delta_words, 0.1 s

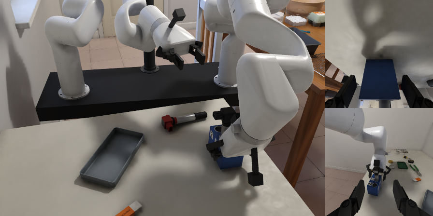R 72 348 739, 44 17 -88, -90 0 -45, 60. L 178 523 556, -9 88 46, -98 0 -19, 89. Camera 575, 0 57 82, 100 1 0

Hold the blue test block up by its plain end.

R right 0 L left 1 down 11 away 5 tipaway 2
